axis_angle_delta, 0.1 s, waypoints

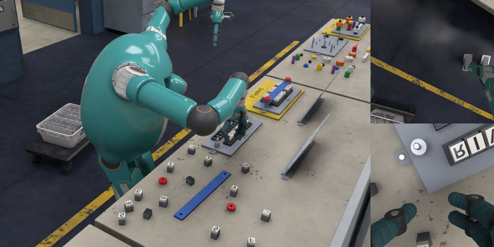R 406 -141 90, 0 0 -100, 72 70 0, 35, tips 0 -26 146, 12 26 147, -12 26 147. L 276 517 248, 1 0 -100, 3 -100 0, 126, tips 0 75 145, 12 -74 147, -12 -74 147. Base. Camera 375 -1540 954, -10 86 -51, 99 14 4

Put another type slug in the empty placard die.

right position: 0.4 -3.9 0.0; rotation: -0.01 0.00 -1.00 29.1; gripper: 3.4; thumb: 0.0 0.1 0.0; index: 0.0 0.0 0.0; middle: 0.0 -0.1 0.1
left position: 0.0 0.0 0.0
base: -0.1 0.0 0.0
